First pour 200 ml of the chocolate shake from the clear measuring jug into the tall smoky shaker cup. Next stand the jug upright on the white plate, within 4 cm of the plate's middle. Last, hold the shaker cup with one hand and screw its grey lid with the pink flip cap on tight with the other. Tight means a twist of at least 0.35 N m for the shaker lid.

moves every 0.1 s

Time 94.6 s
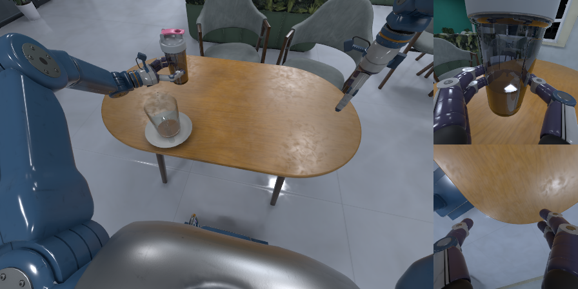C557 R601590355500600500564500577114t500434646i512565647m488565647e579515273 L463606412583506555555500417065t500543645i512460647m488461647e418547315

L463537511500492500500
L464541510500493500500
L469541509500494500500
L476538507500494500500
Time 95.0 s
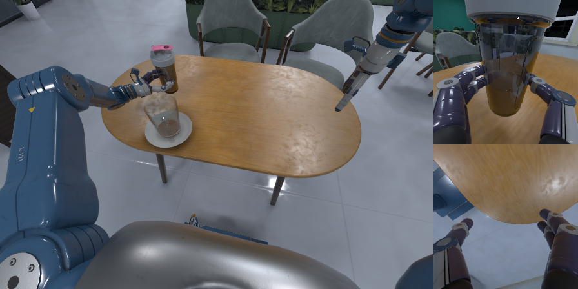C557 R601590355500600500564500577114t500434646i512565647m488565647e579515273 L449623417578506562563499422065t500543645i512460647m488461647e417564318

L484533503
L490527500501497500500
L496518498
L499511496
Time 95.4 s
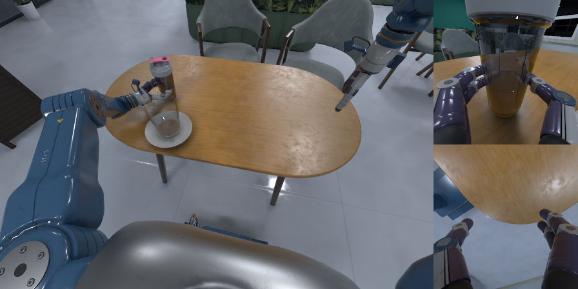C557 R601590355500600500564500577114t500434646i512565647m488565647e579515273 L444636419575505565566500424065t500543645i512460647m488461647e420578320

L500504495
L500501495t500466492i500531492m500530492
L500499496t500484498i500514498m500514498
Lt500501500i500499500m500499500
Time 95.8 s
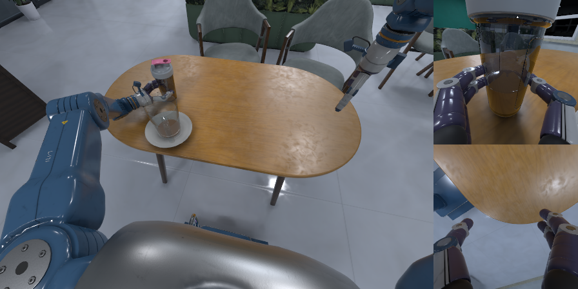C557 R601590355500600500564500577114t500434646i512565647m488565647e579515273 L444638420575505566566500425066t500544645i512460647m488461647e420580320

Lt500502500i500497500m500497500
Lt500504500i500495500m500495500
Lt500511500i500487500m500486500
Lt500521500i500480500m500479500
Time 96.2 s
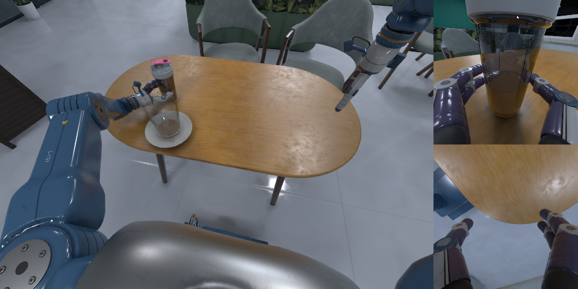C557 R601590355500600500564500577114t500434646i512565647m488565647e579515273 L444637420575505566566500425082t500551645i512452647m488452647e420580321

Lt500515500i500484500m500483500
Lt500508500
hold
hold
